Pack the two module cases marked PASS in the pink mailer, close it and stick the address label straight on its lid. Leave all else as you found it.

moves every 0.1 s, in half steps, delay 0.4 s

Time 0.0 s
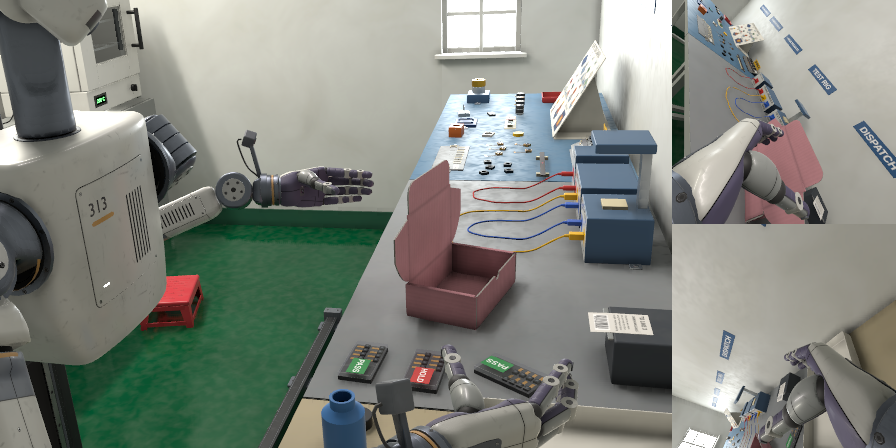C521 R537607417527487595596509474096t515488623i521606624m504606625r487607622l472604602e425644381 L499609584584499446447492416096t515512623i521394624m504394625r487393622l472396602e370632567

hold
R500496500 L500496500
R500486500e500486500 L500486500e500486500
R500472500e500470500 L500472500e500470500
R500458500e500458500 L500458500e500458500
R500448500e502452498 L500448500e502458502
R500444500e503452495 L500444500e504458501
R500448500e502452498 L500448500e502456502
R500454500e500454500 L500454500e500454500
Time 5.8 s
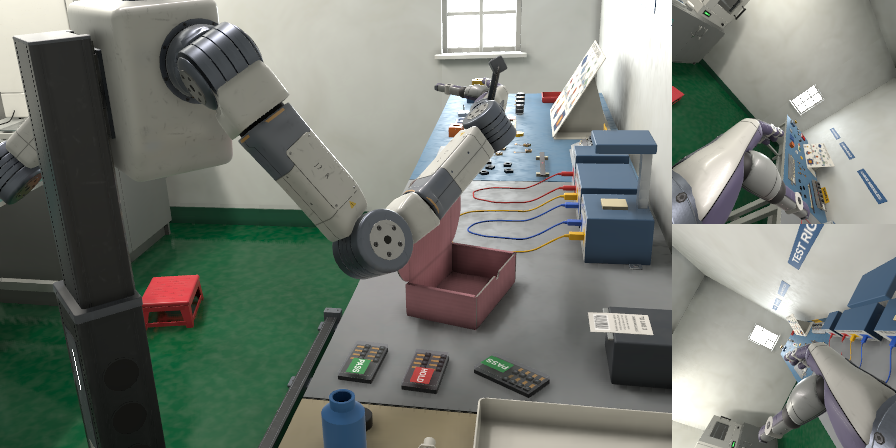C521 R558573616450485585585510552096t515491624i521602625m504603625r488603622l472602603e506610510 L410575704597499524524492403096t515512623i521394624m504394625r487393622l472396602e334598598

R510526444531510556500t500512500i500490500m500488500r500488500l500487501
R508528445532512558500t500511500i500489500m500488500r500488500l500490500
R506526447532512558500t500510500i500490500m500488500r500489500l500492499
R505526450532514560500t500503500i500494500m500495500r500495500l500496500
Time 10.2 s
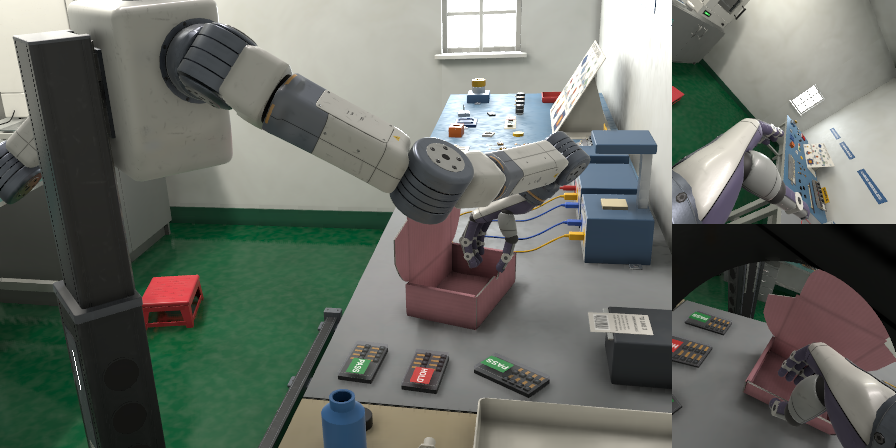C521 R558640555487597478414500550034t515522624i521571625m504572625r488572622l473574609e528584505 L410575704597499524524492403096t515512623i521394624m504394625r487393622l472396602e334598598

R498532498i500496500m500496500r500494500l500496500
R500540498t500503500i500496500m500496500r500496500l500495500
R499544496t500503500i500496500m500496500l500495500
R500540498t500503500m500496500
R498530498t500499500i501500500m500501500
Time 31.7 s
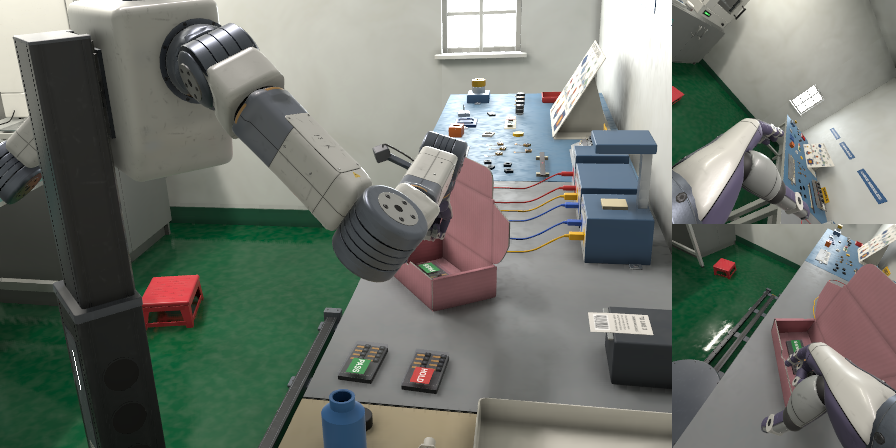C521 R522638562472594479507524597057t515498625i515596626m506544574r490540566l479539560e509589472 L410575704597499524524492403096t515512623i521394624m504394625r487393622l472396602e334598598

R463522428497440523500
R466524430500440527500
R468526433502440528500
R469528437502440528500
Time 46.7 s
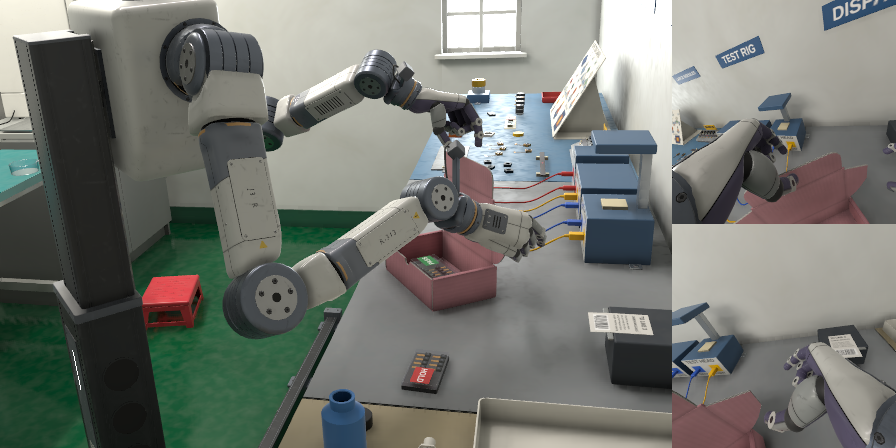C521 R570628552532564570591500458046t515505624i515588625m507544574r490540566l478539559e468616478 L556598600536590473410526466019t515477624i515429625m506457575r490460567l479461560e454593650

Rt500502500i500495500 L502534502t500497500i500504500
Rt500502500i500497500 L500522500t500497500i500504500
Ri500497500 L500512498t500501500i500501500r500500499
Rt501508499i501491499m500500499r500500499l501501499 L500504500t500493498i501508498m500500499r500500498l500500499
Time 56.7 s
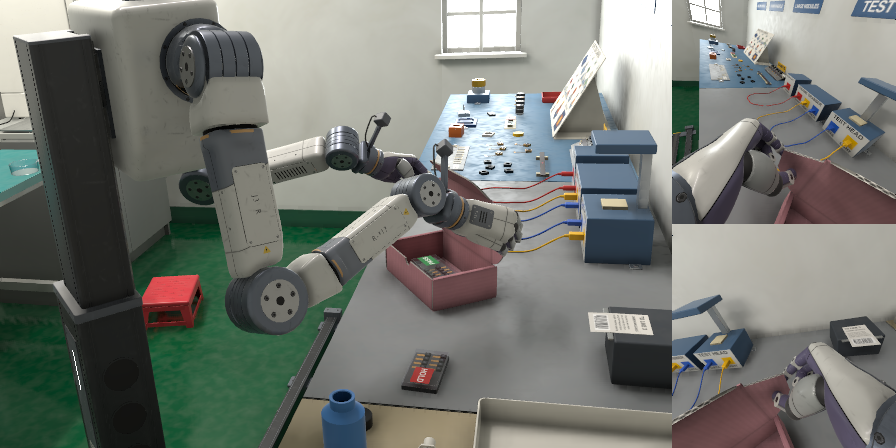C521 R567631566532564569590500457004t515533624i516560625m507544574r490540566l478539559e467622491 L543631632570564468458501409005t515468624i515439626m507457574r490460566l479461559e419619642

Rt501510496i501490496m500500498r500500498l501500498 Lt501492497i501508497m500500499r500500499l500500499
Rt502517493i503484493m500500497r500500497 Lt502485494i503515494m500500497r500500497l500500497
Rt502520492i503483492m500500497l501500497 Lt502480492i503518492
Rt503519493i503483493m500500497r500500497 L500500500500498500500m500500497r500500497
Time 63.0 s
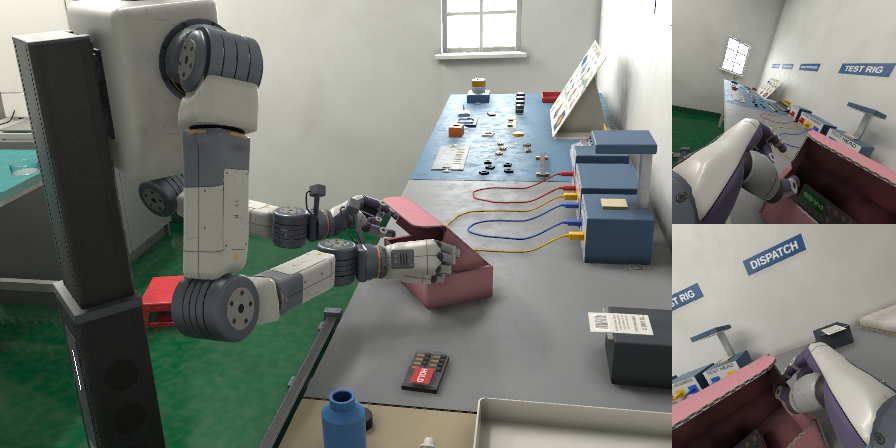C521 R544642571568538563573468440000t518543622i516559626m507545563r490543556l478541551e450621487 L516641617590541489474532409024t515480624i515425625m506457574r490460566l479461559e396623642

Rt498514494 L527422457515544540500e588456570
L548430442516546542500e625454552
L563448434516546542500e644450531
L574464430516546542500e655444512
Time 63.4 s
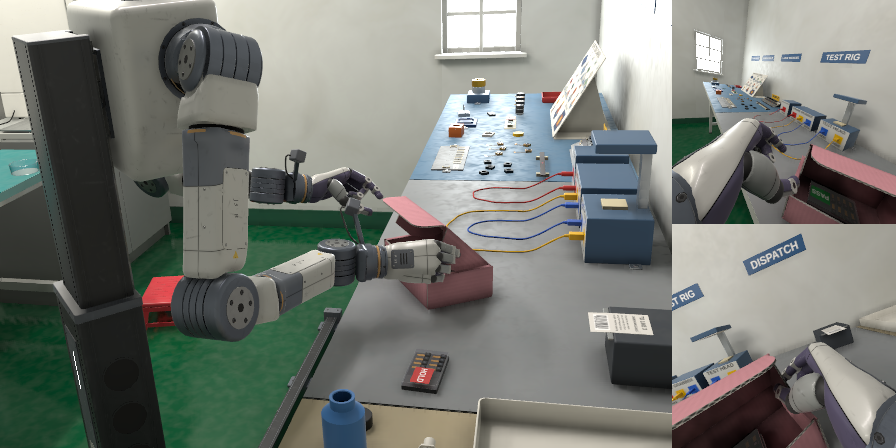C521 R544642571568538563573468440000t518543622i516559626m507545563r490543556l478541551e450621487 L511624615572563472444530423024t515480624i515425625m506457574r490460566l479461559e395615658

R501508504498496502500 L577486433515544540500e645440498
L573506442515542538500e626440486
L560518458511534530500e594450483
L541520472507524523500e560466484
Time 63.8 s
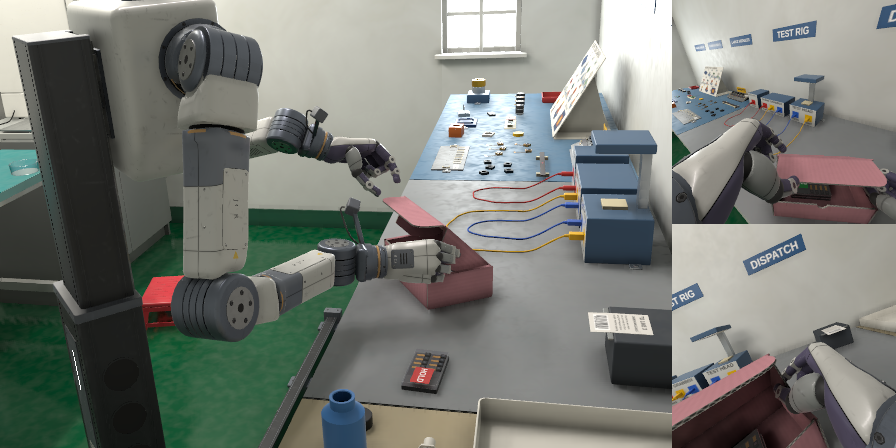C521 R544642571568538563573468440000t518543622i516559626m507545563r490543556l478541551e450621488 L520616603546581463419520444024t515480624i515425625m506457574r490460566l479461559e422605665

L524516486503514514500
L511510495
L504506501500502502500
hold
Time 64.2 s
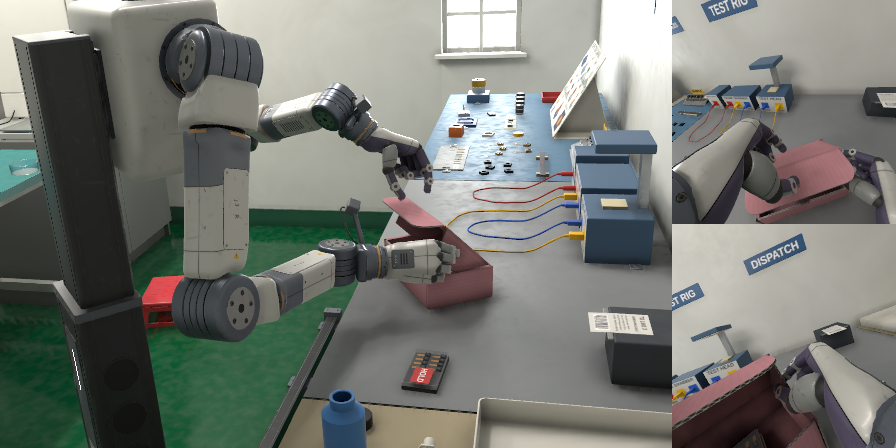C521 R544642571568538563573468440000t518543622i516559626m507545563r490543556l478541551e450621487 L531618594518591463406505467024t515480624i515425625m506457574r490460566l479461559e442595662

hold
hold
hold
hold
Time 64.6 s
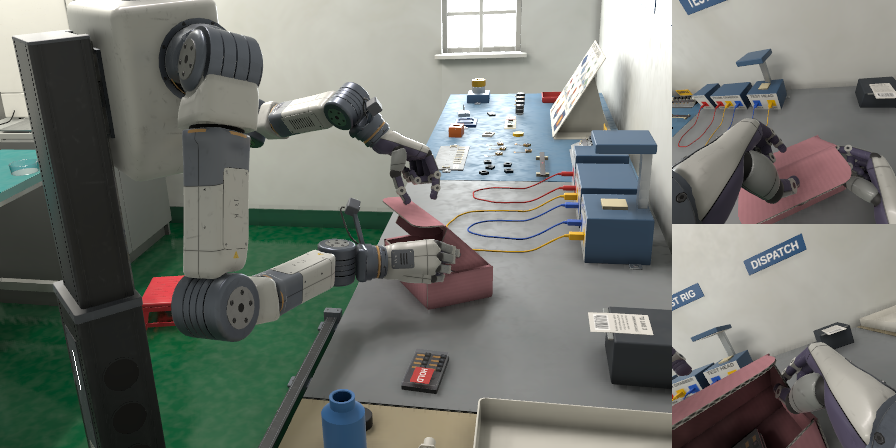C521 R544642571568538563573468440000t518543622i516559626m507545563r490543556l478541551e450621487 L532620593514592463405502470024t515480624i515425625m506457574r490460566l479461559e444594661

L502502502
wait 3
L500506500
L500512500502500500500
L498520500505498497500
L498528500511498495500
L500532498521498495500
L503534497528498496500
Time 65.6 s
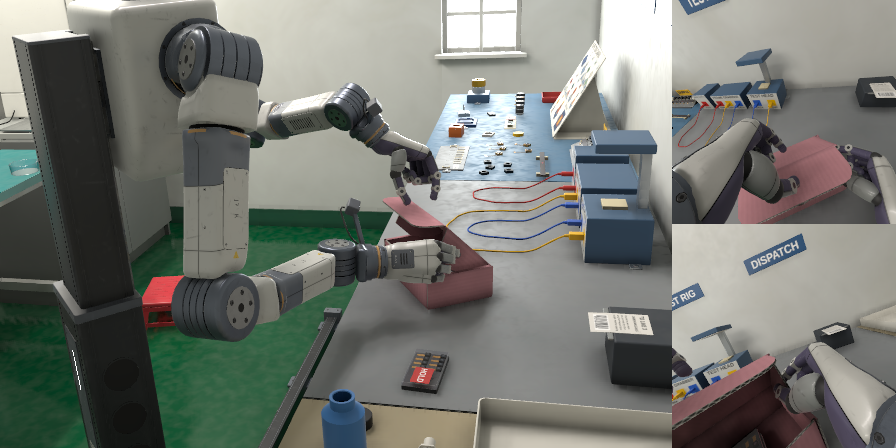C521 R544642571568538563573468440000t518543622i516559626m507545563r490543556l478541551e450621487 L532621593514592464405503470024t515480624i515425625m506457574r490460566l479461559e444594661

L508534498528498498500t499500500
Rt499515493i504479492 L515532501525498502500t499500500
L522530505517498511500t498499500
L525528509510498516500
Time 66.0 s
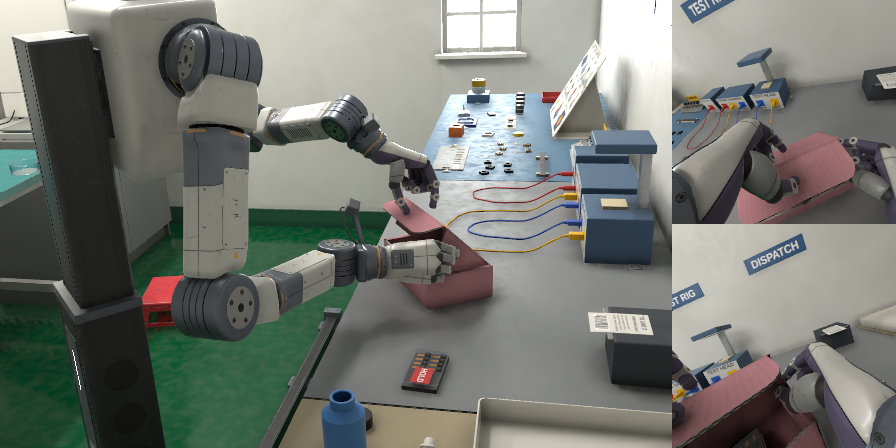C521 R543643571568538563573468440000t518543622i516559626m507545563r490543556l478541551e450621487 L532627593518596478405511469025t516481624i515425625m506457574r490460566l479461559e444596658

L521522510502498516500
L514516507498500511500t499497500
L507510505497500507500t499496500
Lt499495500
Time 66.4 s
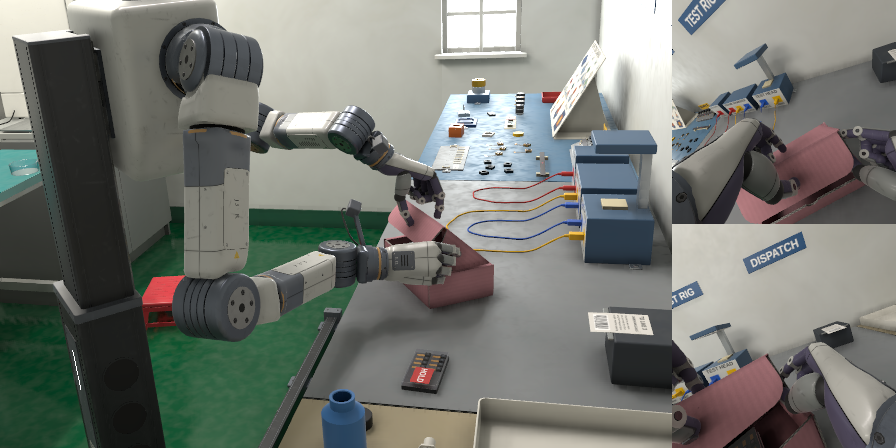C521 R544644571568539563574468440000t521542623i523559626m507545563r490543556l478541551e450621488 L536632594510599489405506469027t515483624i515425625m506457574r490460566l479461559e450595654

Lt499494500
Lt500493500
Lt500492500
hold
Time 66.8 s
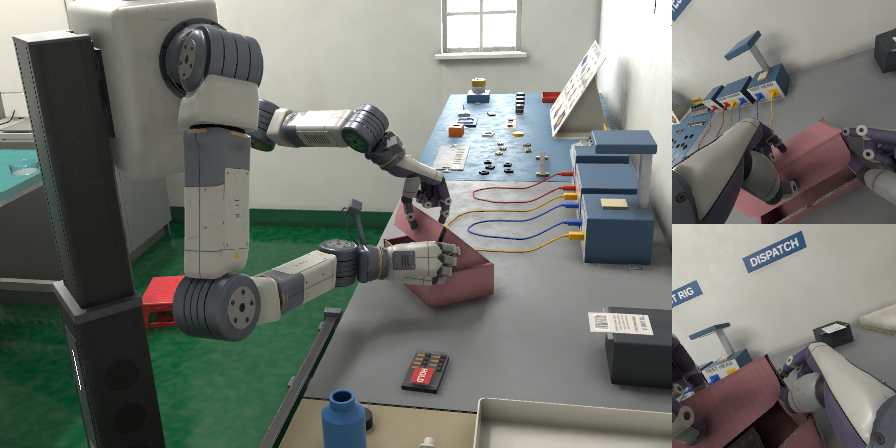C521 R544644571568539562574468440000t521542623i523558626m507545563r490543556l478541551e450621488 L537633594506599487405502469028t514484624i515425625m506457574r490460566l479461559e451594652

Rt497516493 Lt501492499
Lt501492499
Lt501492499
Lt501492499
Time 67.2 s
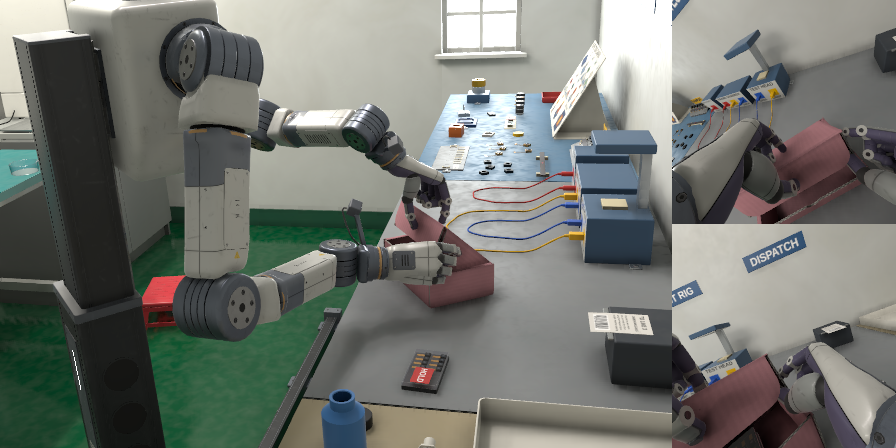C521 R544644571568539562574468440000t521542623i523558626m507545563r490543556l478541551e450621488 L537633594506599487405502469027t514483625i515425625m506457574r490460566l479461559e451594652

Rt497514495 Lt501492499
Rt499506498i498491497 L503504503t501492499
Rt500499500i500501500 Lt501492499
Rt500497500i501503500 Lt501492499
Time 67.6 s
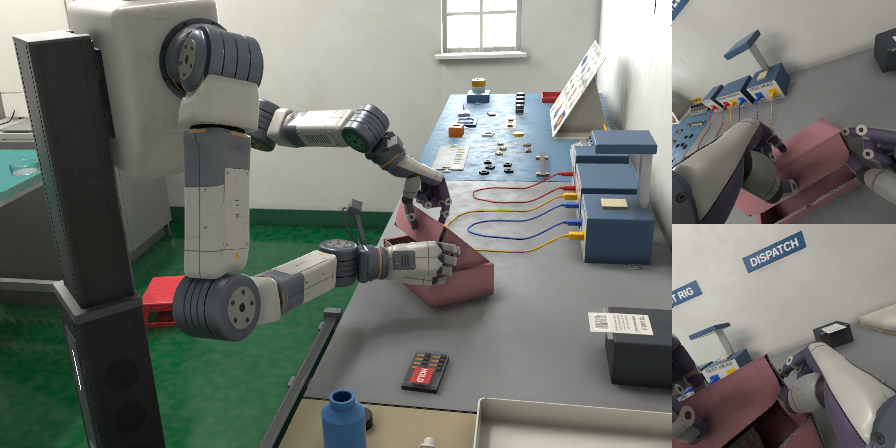C521 R544644571568539562574468440000t522542623i523558626m507545563r490543556l478541551e450621488 L537633594506599487405502469026t514482625i515425625m506457574r490460566l479461559e451594652

Rt500495500i502504500 Lt501492499
Rt497486501i499510499m500499504r500499504l500500502
Rt495483501i494510499m500499506l500499503 Li500501500
Rt493483501i494507499m500500506r500498507l501498506 Lt502494500i500502500
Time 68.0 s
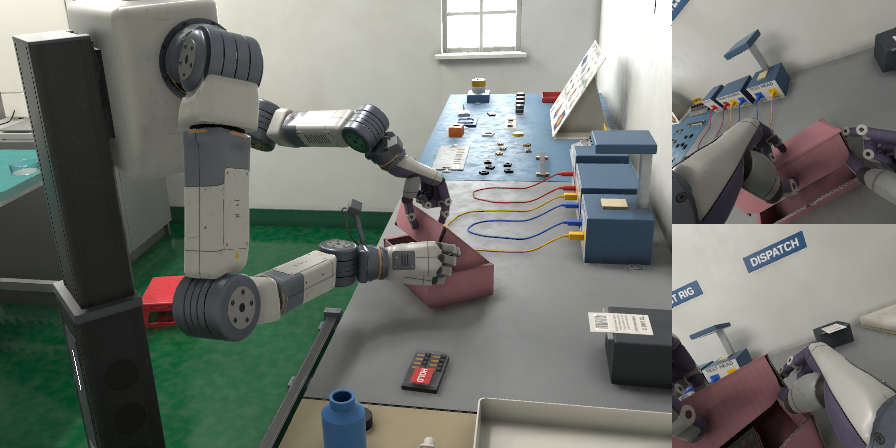C521 R544644571567539563574468441000t522540623i523561627m507545563r490543556l478541551e450621488 L537633594506599487405502469025t514481624i515425625m506457574r490460566l479461559e451594652

Ri495501499m499500506l500499503
R495504497t498499500i497498500m499500506r500501503
R486506493t500503500r500500502l500500502 Li500503500
R473508480t501504500m500500502r500500502 L502506502502500498500t502495499
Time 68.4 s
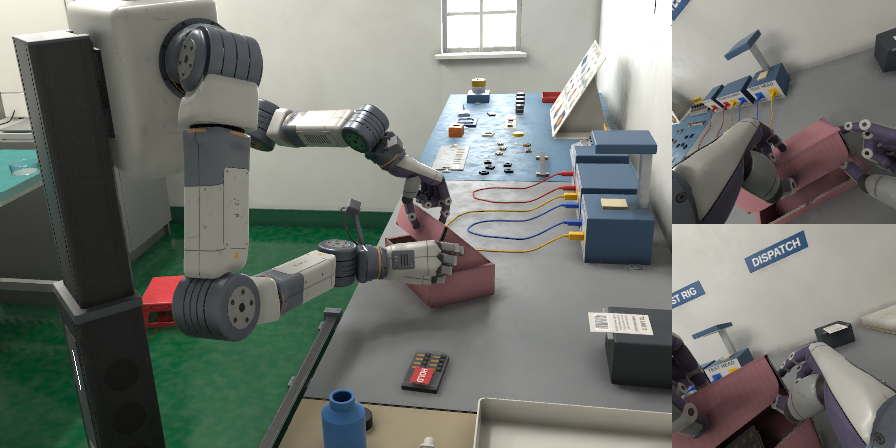C521 R543643572567539564574468441021t516522624i518571626m507544569r490541562l479540555e450621487 L537633594506599487405502469024t514479624i515424625m506457574r490460566l479461559e451594652

R463506465i499499500m500500501 L500508500501500496500t502496499e497500505
R468500442494502501500t500501500r500499501l500500502 L496512499504500489500e489506507
R484492420488504501500r500499501 L491518496506500482500i500503500e481516506
R510492408479506499500l501500501e501462432 L489520496506498480500t502496500
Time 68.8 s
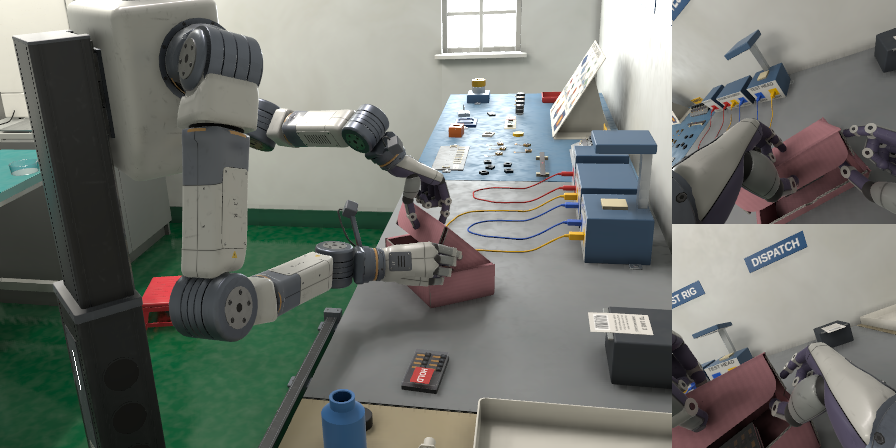C521 R541644570567539564575468441019t515523624i516570626m506544574r490541564l478540557e448620485 L537633595506599488405502470024t515479624i515425626m506457574r490460566l479461559e451594652

R528494407471506498500 L489520496504498483500
R529498438477506499500 L496512499504500489500t502497500
R517500474 L500508500
hold
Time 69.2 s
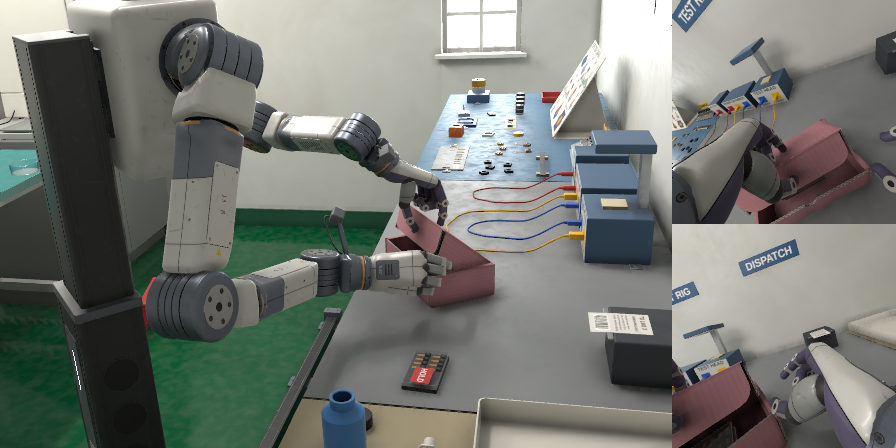C521 R537643555568544559573464442018t515524624i515569626m506544574r490540566l478540559e445613473 L535635594517598491406513470024t515479624i515425626m506457574r490460566l479461559e448596654

R500500500498500500500
L502504500i500503499
Lt501497500
Ri500501500
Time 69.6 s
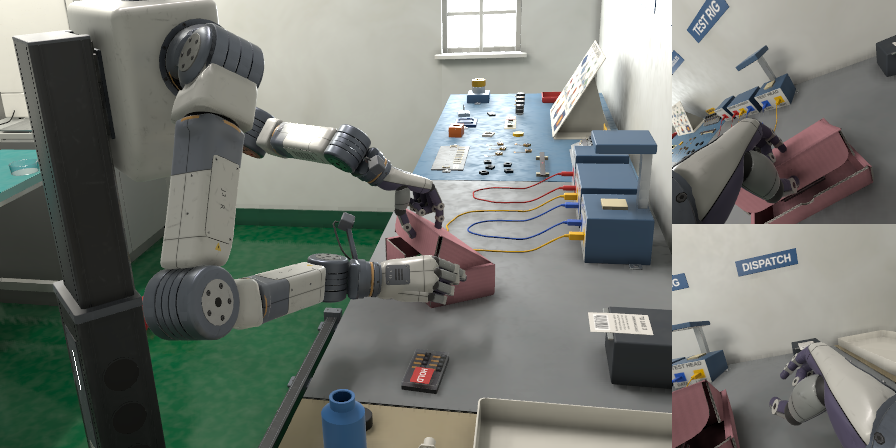C521 R540643547570549552572458445018t515524624i515569626m506544574r490540566l479540559e446610469 L535637594521597493406518470024t516480624i515425626m506457574r490460566l479461559e447598654

Rt500494501i501508501m500500508
Rt500482502i502520502m499506527
Rt500474501i505529500m498532546
Rt500473498i507526497m498553541
Rt500480497i506516497m501550523
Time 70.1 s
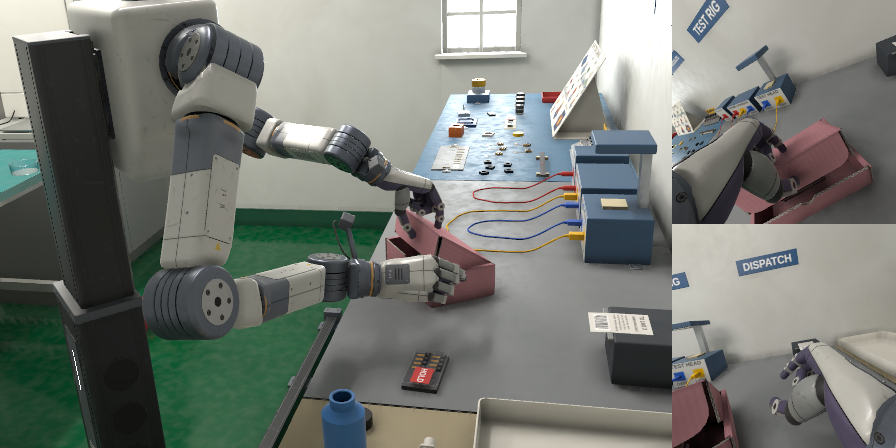C521 R540643546569550552572457445020t515523624i516572626m506543576r490540566l479540559e446610469 L535637594521597493406518470025t515481624i515426625m506457574r490460566l479461559e447598654

Ri504507498m502531505 Li501502500
Rm502516500
Lt501496500
hold
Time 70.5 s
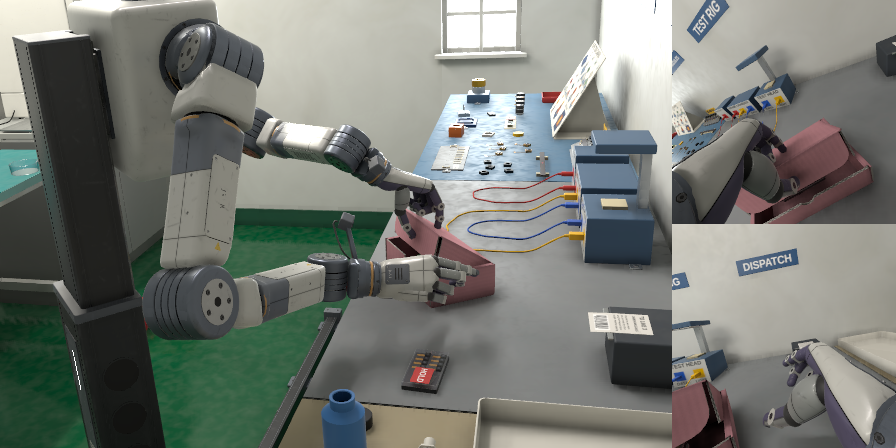C521 R540643546569550552572457445080t515496625i521600626m504582624r490540566l479540559e446610469 L535637594521597493406518470025t515481624i515426625m506457574r490460566l479461559e447598654

R505502497t500508501i500490501m500489500 L502504500t501499500i500500499
R512502489494502499500t500511501i500488501 L500508500501500496500i500499500
R523504476485504499500t500515501i500487500m500489500 L496516499504500489500
R539506462475506499500t500512500i500489500m500488500 L491524498508500480500t500499499i499499500
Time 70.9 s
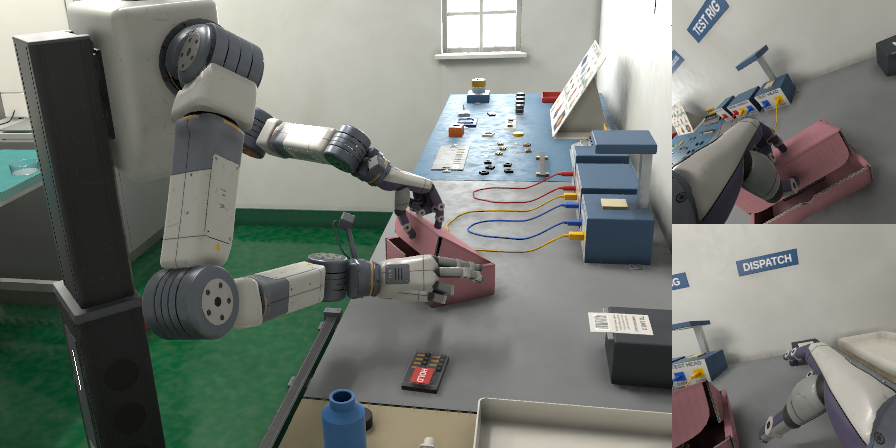C521 R540643546569550552572457445096t515488623i524606624m506605625r490540566l479540559e446610469 L535637594521597493406518470025t515481625i516426625m506457574r490460566l479461559e447598654

R552506451469508501500t500512500i500488500m500488500 L487528497507500476500
R560506447465510500500t500513500i500488500m500488500e537494490 L487530499504498481500
R562504449463510500500t500512500i500489500m500488500 L490526500498498490500
R564504455461510499500t500511500i500488500m500488500 L493518504489500507500t500498500
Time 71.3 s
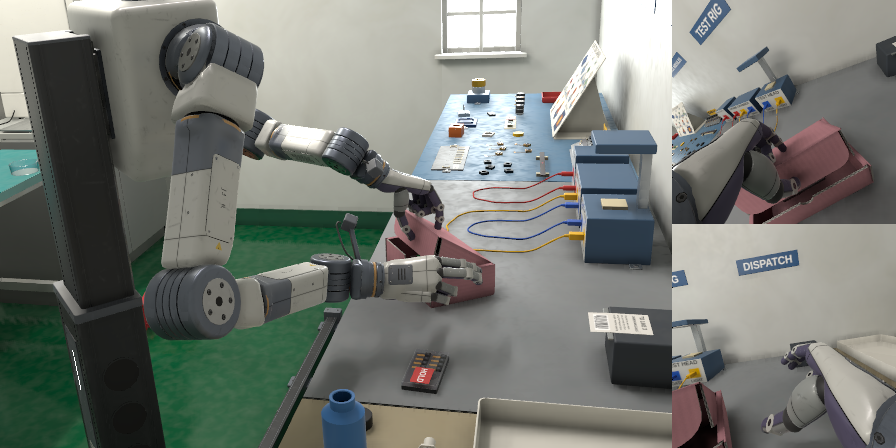C521 R543644543570553547571454447076t515501625i524592625m506593626r490540566l479540559e448610468 L534638593526596494407523470027t516482625i516425625m506457574r490460566l479461559e444600653

R564504459461510499500t500509500i500495500m500493500 L491514506480500521500i500500501e500490516
R565502461461510499500t500502500i500495500m500494500 L494512508476500528500t500496500i501505500
R567502462461510501500t500503500i500497500 L494514510474500531500t500494500i501509500m500500497r500500497l500500498
R567502462461510501500t500501500i500498500m500498500e552504511 L496516509474500531500l500500497
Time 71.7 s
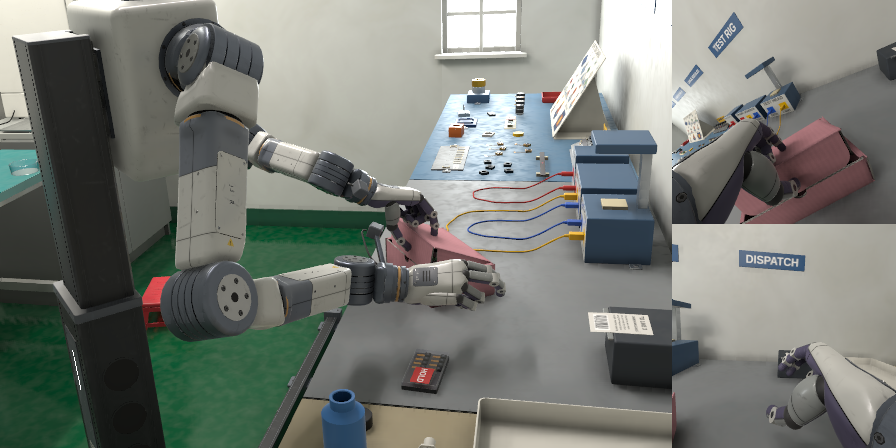C521 R555645532573562529568441455046t515516625i524577625m506577626r490540566l479540559e455609466 L532642593536593496411533470028t515483624i515423625m506457574r490460566l479461559e440604653

R567504462463510498500t500508498i499496499m500496498r500500499l500500499e552502513 L497516505474500529500t499504501i499501500m500500501r500500501l500500501
R566506464463510498500t500502500i500498500m500499500r499500500l500499500e549502516 L498518502477500526500r500500502l500500502
R558506468467508499500i500499500r500500501 L500514502480500519500
R544504476478506501500m500502501r500500501l500500501 L501506504487500513500t500502500
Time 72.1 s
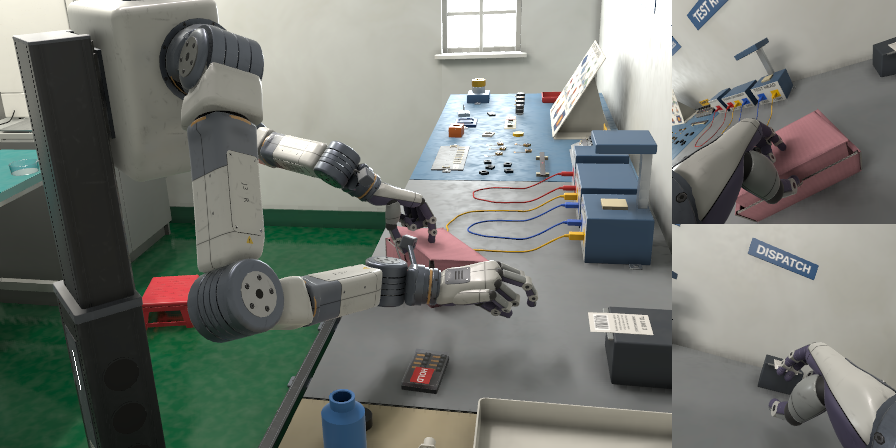C521 R569646523574567506565431469033t515522625i524570626m506570626r490540566l479540559e465610468 L530644593519596480406512467023t516478624i516424626m506456572r490460564l479461558e441601657

R526502486486504501500i500501500 L502494508491502506500
R511500493 L505482521496506499500
L512470544493510489500
L518468570488518482500
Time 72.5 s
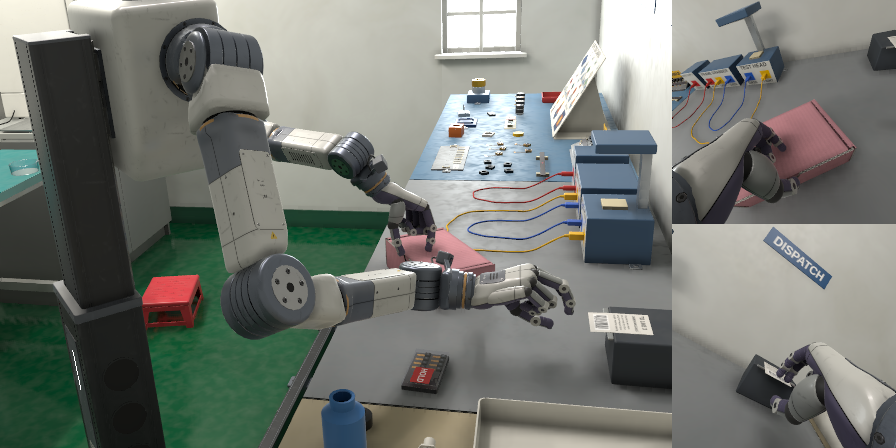C521 R581647515575565485563424482029t515525624i524568625m506569625r490540566l479539559e473610471 L529647593504594466406493467028t515482625i515423626m506457574r490460566l478461560e441600658

L522474589485522479500e465462570
L527476601483526477500
L529478600483526477500
L527480590484522477500
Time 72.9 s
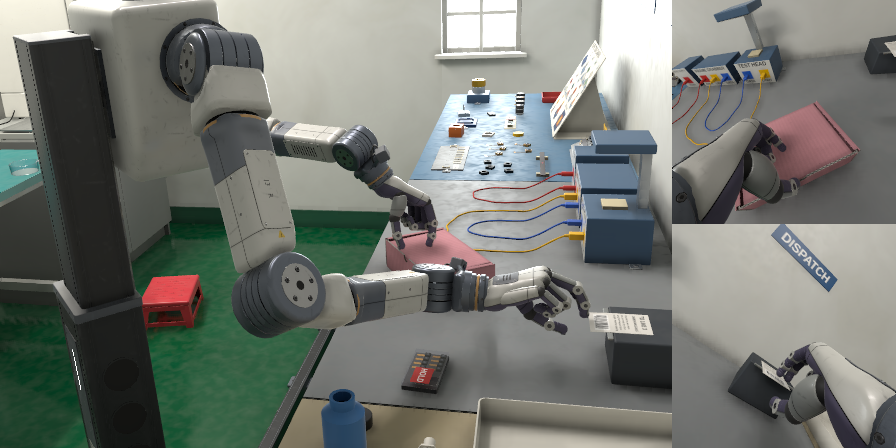C521 R583647514574565482563424485030t515524625i524569625m506570626r490540566l479539560e474610472 L531642601506592460403495474028t515483625i515423626m506457574r490460566l478461560e438596664

L525480581487518478500e483482522
L518484562490514484500e485500507
L511490541493510489500
L504496519497506495500
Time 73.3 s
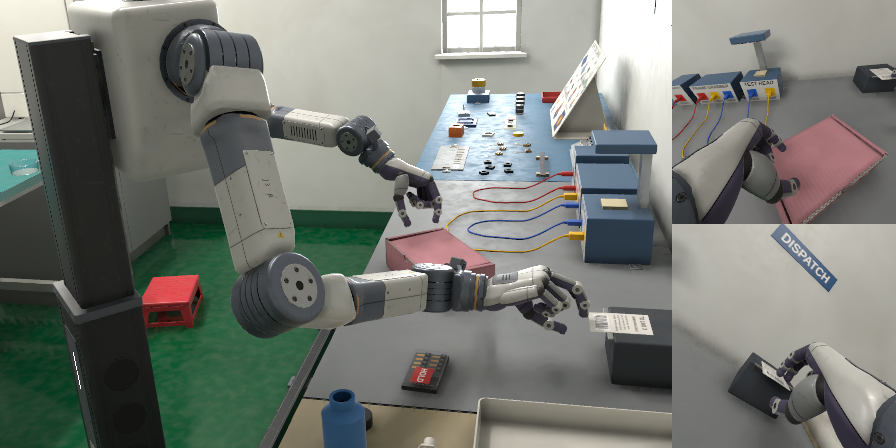C521 R583647514574565482563424485030t515524625i524569625m506570626r490540566l479539560e474611471 L537638620512585449401508491028t515483625i515423626m506457574r490460566l478461560e433586677

L502500508
hold
hold
hold
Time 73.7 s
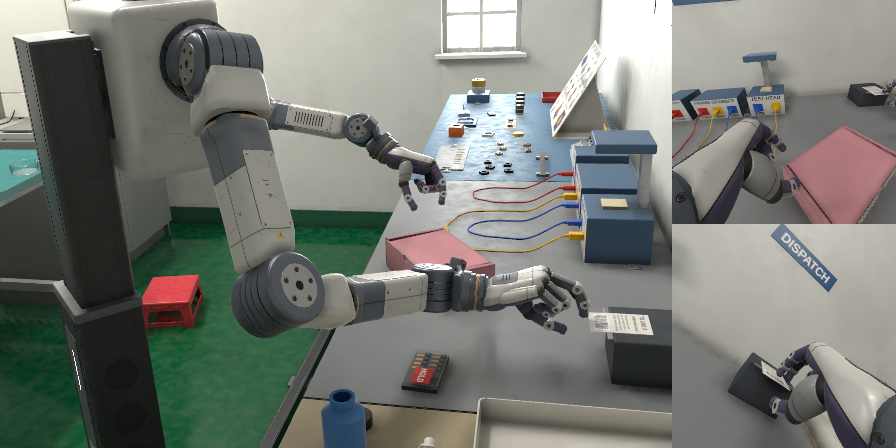C521 R583647514574565482563424485030t515524625i524569625m506570626r490540566l479539560e474611471 L540635629515581444401516498028t515483625i515423626m506457574r490460566l478461560e431587678

hold
L500500498
L499498496
hold
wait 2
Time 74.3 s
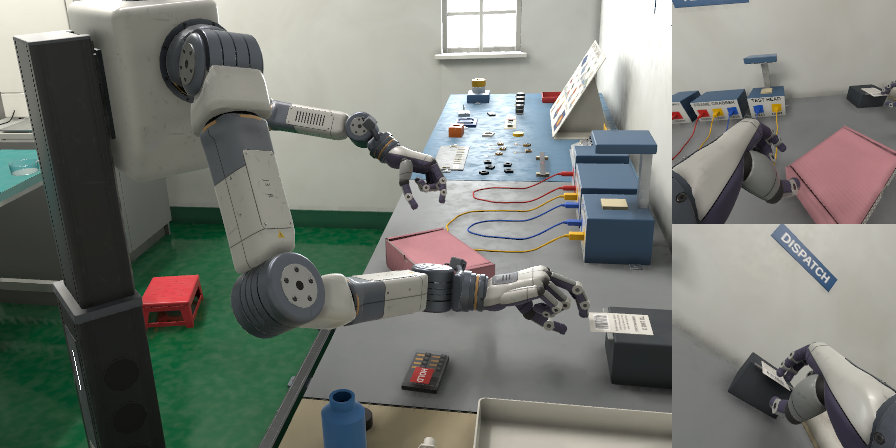C521 R583647514574565482563424485030t515524625i524569625m506570626r490540566l479539560e474611471 L540635630515581443401517498028t515483625i515423626m506457574r490460566l478461560e431587678

R508500498t500506500i500495500m500494500
R516500496
R525500494t500506500i500495500m500494500
R531498493t500501500i500499500m500499500
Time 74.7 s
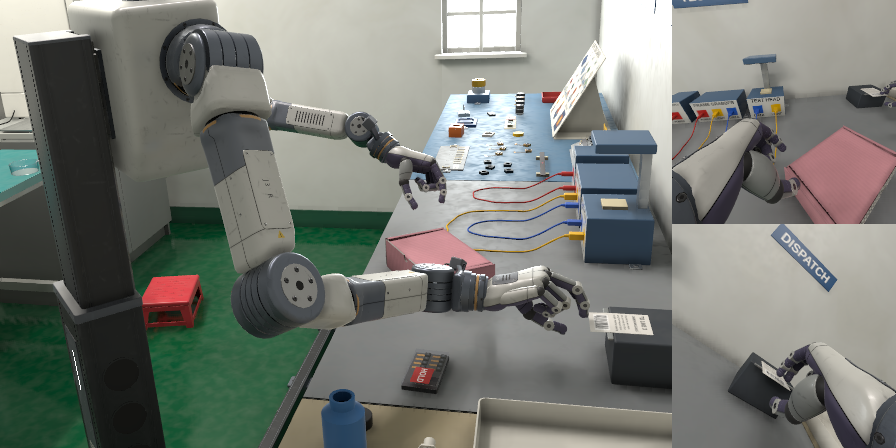C521 R583647514574565482563424485030t515524625i524569625m506570626r490540566l479539560e474611471 L540635629515581443401517498028t515483625i515423626m506457574r490460566l478461560e431587678

R531496493t500506498i500497499m500497498r500500499l500500499
R523494493t500502500i500497500m500498500l501500500
R516492496t500506498i500497499m500496499l500500499
R508494498t501512497i499495499m500494498r500500497l500500498
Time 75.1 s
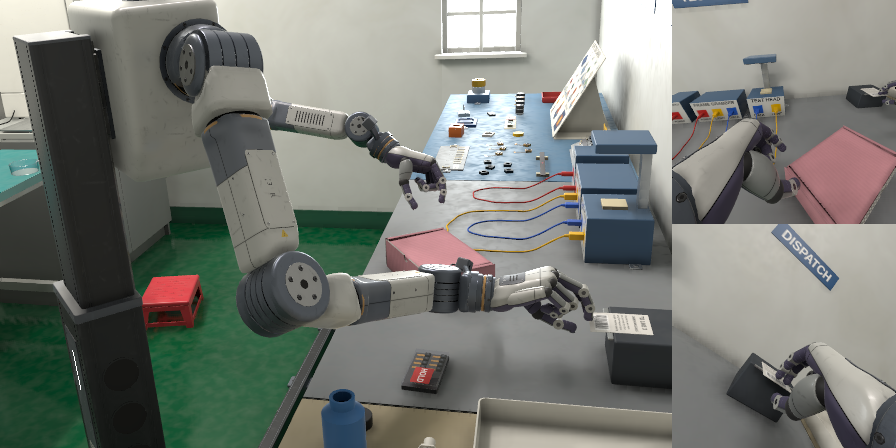C521 R588647513574565482563424485018t515530625i524564625m506563626r490540566l479539560e477611473 L540635629515581443401517498028t515483625i515423626m506457574r490460566l478461560e431587678

Rt500499500i500501500m501500500r500500501l500500501
Rt500502500i500499500m500499500r500501500l501500500
Rt499492502i501502501m500504501r500500502l500500501
Rm500502501
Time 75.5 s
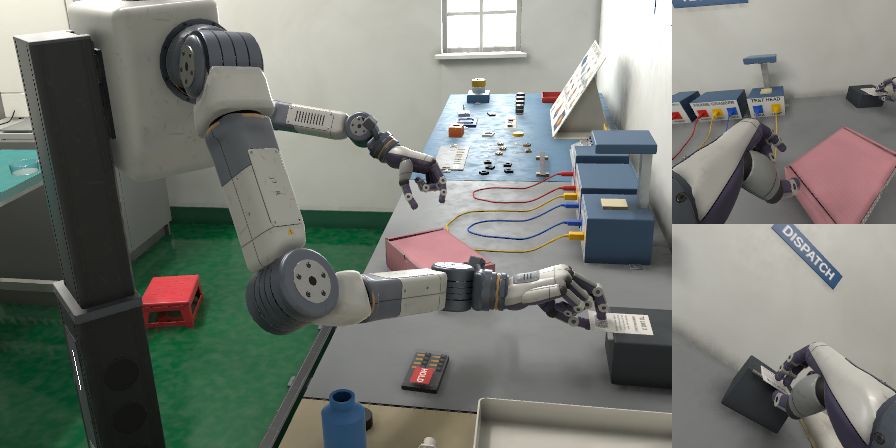C521 R592646512574565482563424485004t516540622i523559624m506558624r490540564l479539558e479610473 L540635629515581443401517498028t515483625i515423626m506457574r490460566l478461560e431587678

Rl500500501
Rt500503501i500496501m500496501
Ri500495500m500495500
Rt500505500i500494500m500495500
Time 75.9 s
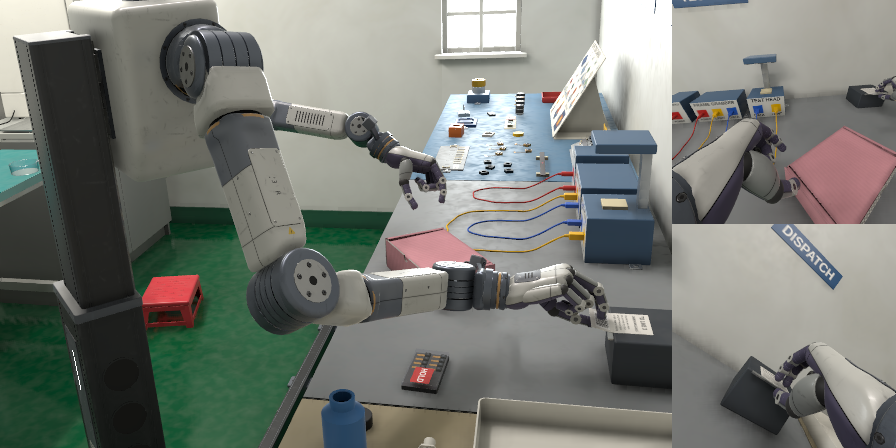C521 R592646512574565482563424485012t515534624i524561625m506561625r490540566l479539559e479610473 L540635629515581443401517498028t515483625i515423626m506457574r490460566l478461560e431587678

Rt500506500i500493500m500494500
Rt500505500i500494500m500495500
Rt500505500m500495500
R500498500t501505498i499496498m500498498r500500499
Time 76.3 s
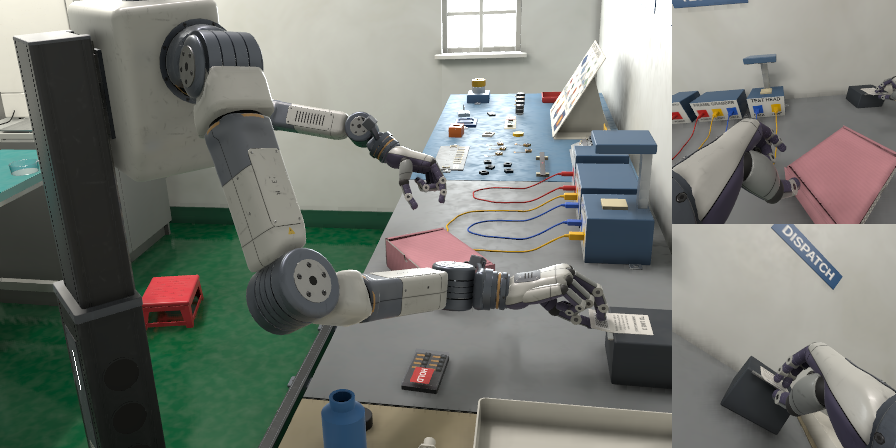C521 R591646512574565482563424485005t515536625i524556626m506557625r490540566l479539560e479610473 L540635629515581443401517498028t515483625i515423626m506457574r490460566l478461560e431587678

R500494500t501511495i498494497m499495496r500500498l500500498
R498486500t502517493i497491496m499493495r500500497
R492472502i497490496m499492496r500500497l501500497
R481456506r500500497e495486479
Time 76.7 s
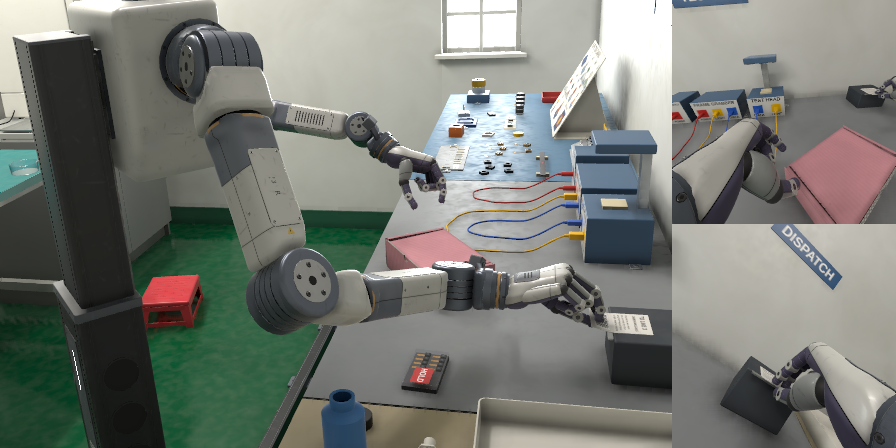C521 R591645512574564482563424485000t515539625i525553626m506553626r490540566l479539560e479610473 L540635629515581443401517498028t515483625i515423626m506457574r490460566l478461560e431587678

R472444513500498498500r500500497l501501497
R464444529500492500500r500500497
R454452550500484500500r500500497l500500498
R446460568500480500500r500500497l500500498e486490483
